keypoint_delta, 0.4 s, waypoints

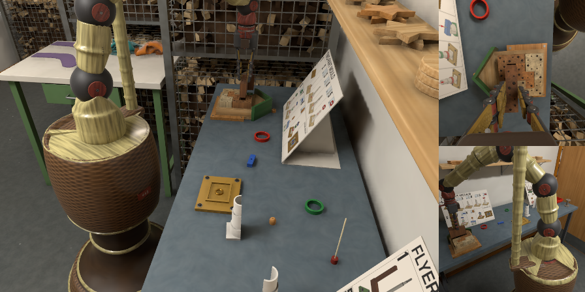R 100 548 1330, 0 100 0, -99 0 15, 24. Base. Camera 701, 0 56 83, 100 1 0

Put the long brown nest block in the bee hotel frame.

R498506500477500503525500495 B500500500
